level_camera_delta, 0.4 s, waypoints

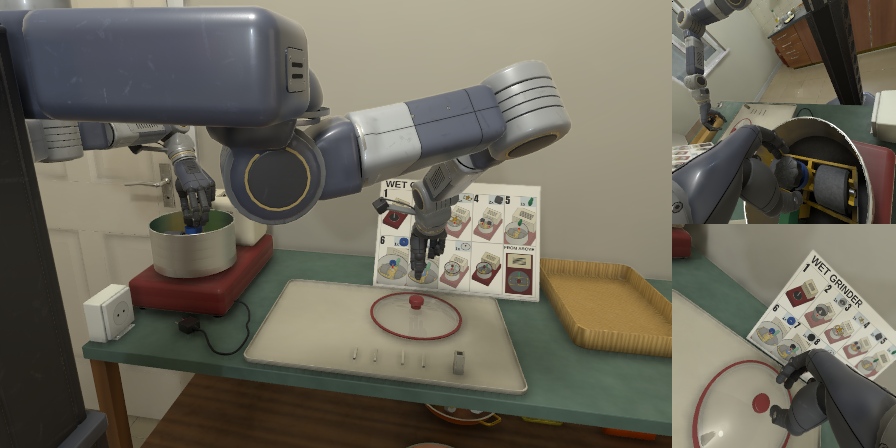R 190 413 898, 0 100 0, 17 0 98, 30, tips 15 24 124, 24 69 125, 6 69 125, -10 40 66, -22 39 60. L -346 336 1017, 0 100 0, -66 0 75, 55, tips 15 -11 125, 23 -81 126, 6 -81 126, -10 -40 63, -21 -39 56. Base. Camera 542, 0 32 95, 100 -1 0

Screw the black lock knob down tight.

R499500500500500500499t500500500i500501500m500500500r500500500l500500500 L499499501500488500499t500498500i500500500m501500500r500500501l500500502 B500500500
